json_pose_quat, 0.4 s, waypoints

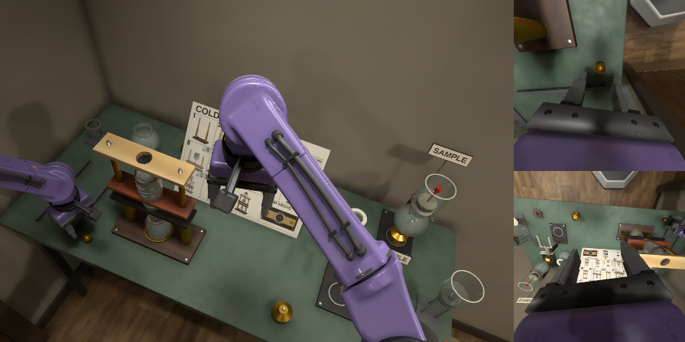R 431 -159 1203, 0 0 -100, -18 98 0, 74. L 469 281 780, 0 0 -100, -94 34 0, 46. Base. Camera 105 -226 1729, 60 9 -79, 28 -95 11
{"right": {"position": [0.431, -0.159, 1.203], "rotation": [0.001, -0.090, 0.996, 0.000], "gripper": 0.074}, "left": {"position": [0.469, 0.281, 0.780], "rotation": [0.000, 0.575, -0.818, 0.001], "gripper": 0.046}, "base": [0.000, 0.000, 0.000]}

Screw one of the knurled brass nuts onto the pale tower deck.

{"left": {"position": [0.467, 0.279, 0.717]}}
